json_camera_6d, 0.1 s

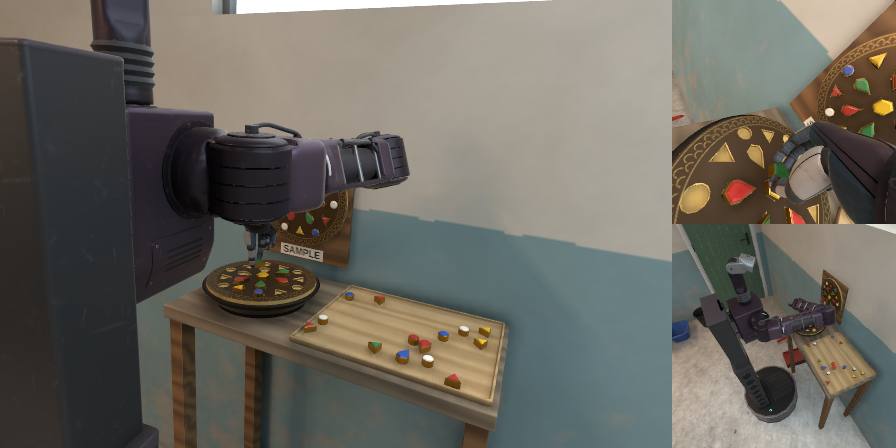R -188 82 948, -7 97 25, 3 -25 97, 16, tips 13 26 104, 20 53 104, 5 55 105, -8 36 47, -18 35 43. Base. Camera 422, 7 -97 -25
{"arm": {"position": [-0.188, 0.082, 0.948], "rotation": [-0.997, -0.080, 0.013, 0.032, -0.248, 0.968], "gripper": 0.016, "thumb": [0.013, 0.026, 0.104], "index": [0.020, 0.053, 0.104], "middle": [0.005, 0.055, 0.105], "ring": [-0.008, 0.036, 0.047], "little": [-0.018, 0.035, 0.043]}, "base": [0.000, 0.000, 0.000]}

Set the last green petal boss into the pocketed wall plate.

{"arm": {"position": [-0.205, 0.081, 0.962], "rotation": [-0.960, -0.132, 0.248, 0.273, -0.225, 0.935], "gripper": 0.001, "thumb": [0.012, 0.037, 0.100], "index": [0.020, 0.050, 0.104], "middle": [0.005, 0.047, 0.102], "ring": [-0.008, 0.036, 0.047], "little": [-0.018, 0.034, 0.043]}, "base": [0.000, 0.000, 0.000]}
